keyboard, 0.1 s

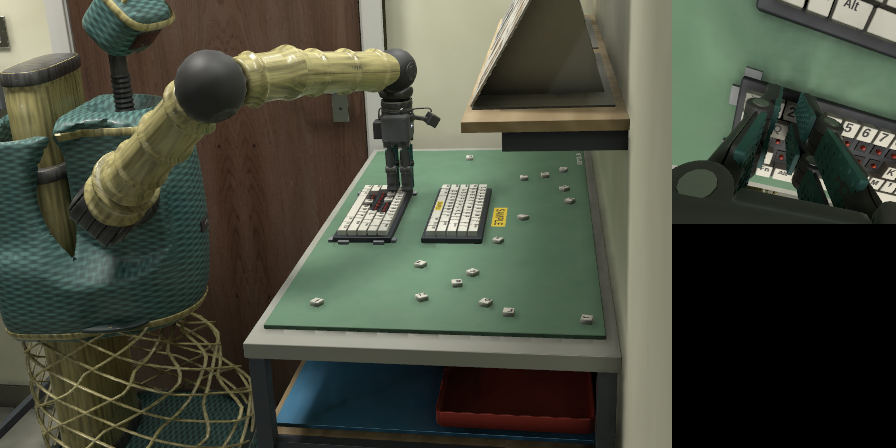R 96 552 1829, 0 100 0, -21 0 -98, 16. Base. Camera 600, -2 33 94, 100 7 0

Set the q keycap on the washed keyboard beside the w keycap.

> a1 z10
